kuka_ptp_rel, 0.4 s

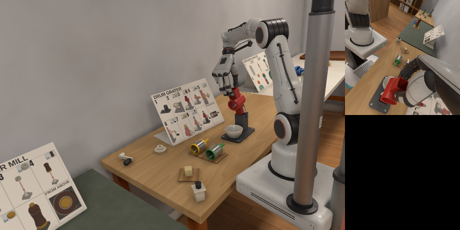R joints 27 23 77 -114 -131 106, 502 -182 1071, -16 -17 -97, -16 98 -14, 37, tips 21 35 177, 34 93 178, 9 94 178, -14 61 80, -31 59 72. Torso joints 478. Base. Camera -344 793 1480, 77 -52 -37, -59 -80 -11

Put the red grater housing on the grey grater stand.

PTP_REL {A1 6.81, A2 -1.02, A3 4.26, A4 4.52, A5 1.45, A6 -10.90}
GRIP(22.3)
